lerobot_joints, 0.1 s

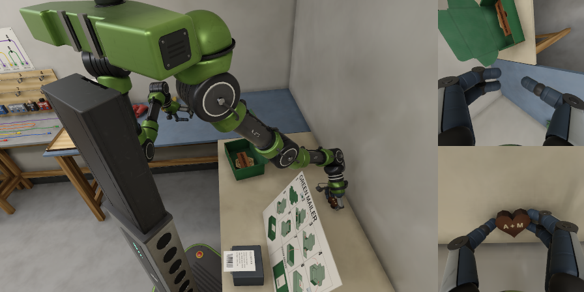R joints 21 32 31 -39 -78 -52, 540 -476 19, 9 -7 -99, 68 73 1, 47, tips 0 -31 145, 12 34 147, -12 31 147. L joints 31 -10 125 6 -101 -90, 439 303 261, 50 -53 -68, -20 69 -69, 30, tips 0 24 130, 12 -23 130, -12 -23 130. Torso joints 833. Base. Camera -289 -604 992, 55 54 -63, 64 -76 -10
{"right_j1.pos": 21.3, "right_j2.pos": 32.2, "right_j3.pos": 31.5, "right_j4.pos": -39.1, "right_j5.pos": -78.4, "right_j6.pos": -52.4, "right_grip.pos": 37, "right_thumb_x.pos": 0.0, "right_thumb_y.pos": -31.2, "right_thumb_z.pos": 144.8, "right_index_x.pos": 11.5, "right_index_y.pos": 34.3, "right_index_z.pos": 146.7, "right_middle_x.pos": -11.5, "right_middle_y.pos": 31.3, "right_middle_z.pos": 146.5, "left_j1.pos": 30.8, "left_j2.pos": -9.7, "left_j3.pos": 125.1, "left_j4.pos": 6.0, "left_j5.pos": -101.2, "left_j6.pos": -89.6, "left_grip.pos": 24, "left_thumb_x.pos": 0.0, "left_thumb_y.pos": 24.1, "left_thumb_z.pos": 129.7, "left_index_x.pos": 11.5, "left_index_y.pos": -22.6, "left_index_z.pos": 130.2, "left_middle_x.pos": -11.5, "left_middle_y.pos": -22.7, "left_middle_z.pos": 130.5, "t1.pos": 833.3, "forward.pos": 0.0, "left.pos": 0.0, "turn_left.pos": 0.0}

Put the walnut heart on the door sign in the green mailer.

{"right_j1.pos": 21.3, "right_j2.pos": 32.0, "right_j3.pos": 31.9, "right_j4.pos": -39.1, "right_j5.pos": -78.6, "right_j6.pos": -52.6, "right_grip.pos": 25, "right_thumb_x.pos": 0.0, "right_thumb_y.pos": -16.3, "right_thumb_z.pos": 141.3, "right_index_x.pos": 11.5, "right_index_y.pos": 19.4, "right_index_z.pos": 143.9, "right_middle_x.pos": -11.5, "right_middle_y.pos": 20.1, "right_middle_z.pos": 144.5, "left_j1.pos": 30.7, "left_j2.pos": -9.7, "left_j3.pos": 125.1, "left_j4.pos": 6.0, "left_j5.pos": -101.2, "left_j6.pos": -89.6, "left_grip.pos": 24, "left_thumb_x.pos": 0.0, "left_thumb_y.pos": 24.3, "left_thumb_z.pos": 129.8, "left_index_x.pos": 11.5, "left_index_y.pos": -22.0, "left_index_z.pos": 129.7, "left_middle_x.pos": -11.5, "left_middle_y.pos": -22.2, "left_middle_z.pos": 130.5, "t1.pos": 833.3, "forward.pos": 0.0, "left.pos": 0.0, "turn_left.pos": 0.0}
